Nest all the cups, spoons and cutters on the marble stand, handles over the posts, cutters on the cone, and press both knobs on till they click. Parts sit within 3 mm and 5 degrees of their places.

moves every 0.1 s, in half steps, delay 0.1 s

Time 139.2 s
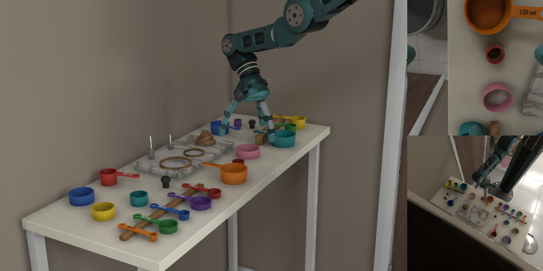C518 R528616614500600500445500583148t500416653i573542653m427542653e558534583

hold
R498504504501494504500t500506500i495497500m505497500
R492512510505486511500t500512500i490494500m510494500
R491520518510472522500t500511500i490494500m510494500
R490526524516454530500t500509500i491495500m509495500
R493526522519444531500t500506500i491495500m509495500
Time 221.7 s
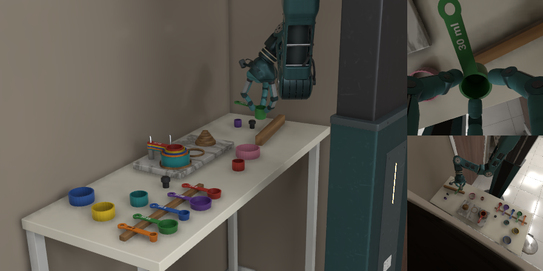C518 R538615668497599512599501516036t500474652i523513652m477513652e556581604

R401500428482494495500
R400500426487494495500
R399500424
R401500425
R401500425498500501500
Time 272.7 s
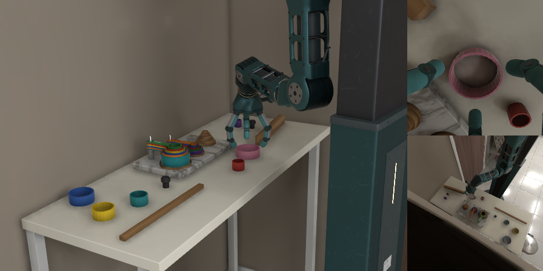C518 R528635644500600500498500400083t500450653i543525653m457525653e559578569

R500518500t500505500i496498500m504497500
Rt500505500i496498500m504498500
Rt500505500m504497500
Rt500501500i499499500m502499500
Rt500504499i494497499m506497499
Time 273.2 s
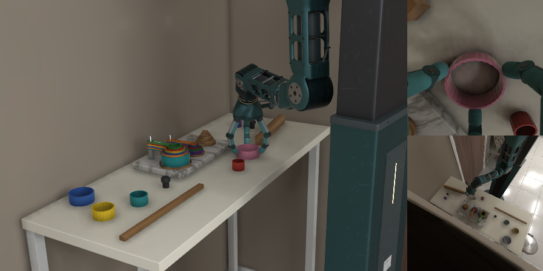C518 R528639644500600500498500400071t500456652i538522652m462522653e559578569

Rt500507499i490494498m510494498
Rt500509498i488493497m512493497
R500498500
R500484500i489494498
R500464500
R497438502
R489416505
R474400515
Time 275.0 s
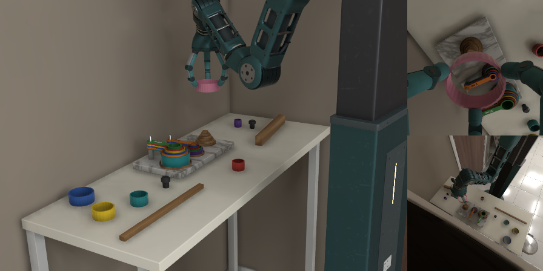C518 R498589662500600500498500400069t500457652i538522652m463521652e531571604

hold
hold
R500504500
R500514500e500514500
R500528500e500528500
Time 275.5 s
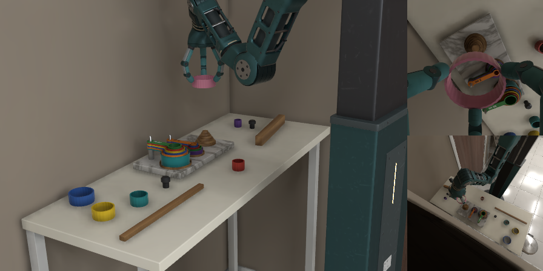C518 R496587663500600500498500400069t500457652i538522652m463521652e529570606

R500540500e502540499
R500550500e503544498
R500552500e503546498
R500546500e502544499
R500542500e500542500
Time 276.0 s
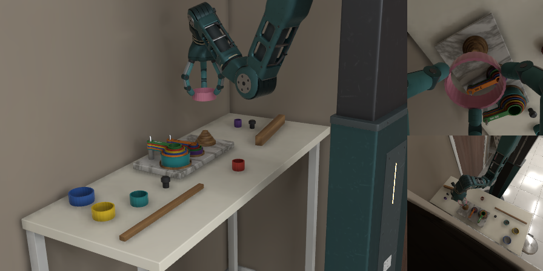C518 R496599663500600500498500400069t500457652i538522652m463521652e530580605

R500540500e500542500
R500540500e500542500
R500542500e500542500
R500540500e500542500
R500540500e500540500
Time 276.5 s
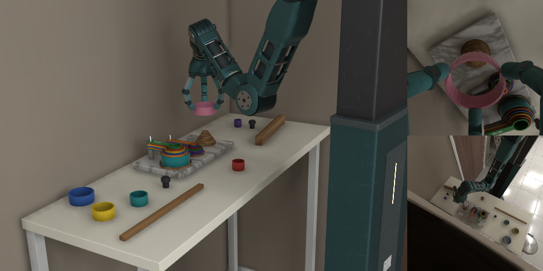C518 R495610663500600500498500400069t500457652i538522652m463521652e530592605

R500536500e498538501
R500530500e496538505
R500514500e495524506
hold
hold
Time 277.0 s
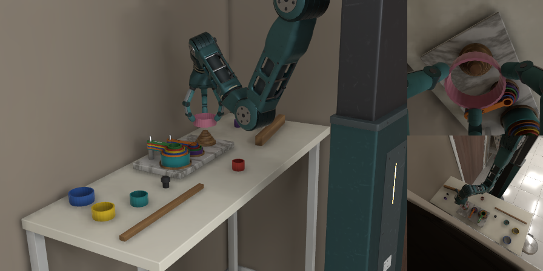C518 R495618663500600500498500400069t500457652i538522652m463521652e529601606

hold
hold
R500512500
R500524500
R500530500
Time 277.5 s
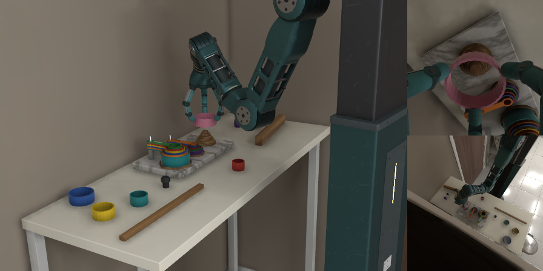C518 R495619663500600500498500400069t500457652i538522652m463521652e529601606

R500532500
R500532500
R500532500
R500532500
R500532500
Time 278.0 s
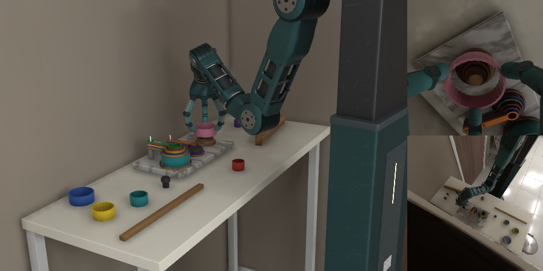C518 R496627663500600500498500400069t500457652i538522652m463521652e532603602

R502530499
R500526500
R500516500
hold
hold
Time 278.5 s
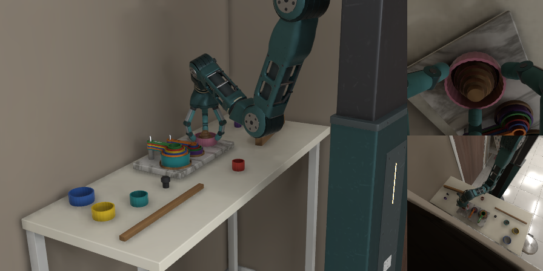C518 R496635663500600500498500400069t500457652i538522652m463521652e534604600

Rt500506499i492495498m508496498
Rt500502500i497498500m503499500
Rt500499500i501500500m499500500
Rt500499500i501501500m499501500
Rt500498500i502501500m499501500
Rt500498500i502501500m498501500
Rt500495500i504503500m495503500
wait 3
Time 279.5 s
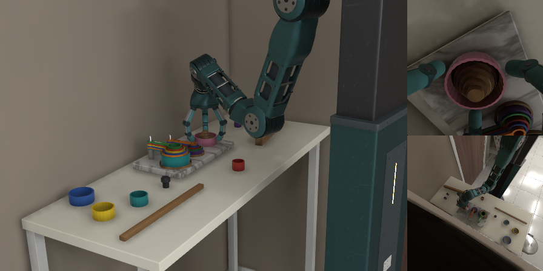C518 R496635663500600500498500400083t500451652i543525652m457525653e534605600

R500496500t500499500
R500480500
R496460498
R487436485
R471420469t500503500i498499500m502499500
R447434442499498498500t500502500
